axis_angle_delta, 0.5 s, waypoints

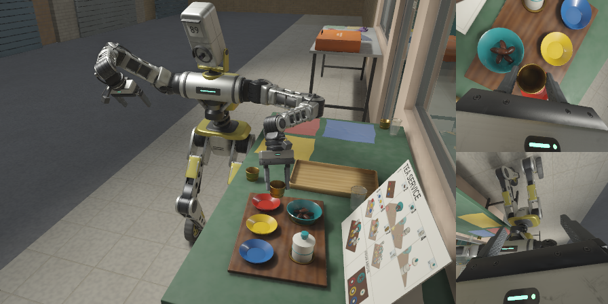R 369 -217 265, -57 17 -81, -10 -99 -14, 110. L 569 416 109, 46 19 -87, 38 -92 0, 54. Base. Camera 1588 563 755, -85 -27 -45, -30 95 0

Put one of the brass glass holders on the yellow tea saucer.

right position: 0.0 0.0 0.0
left position: 7.7 -3.4 -0.4; rotation: 0.03 -0.05 -1.00 7.5; gripper: 5.0
base: 0.0 0.0 0.0
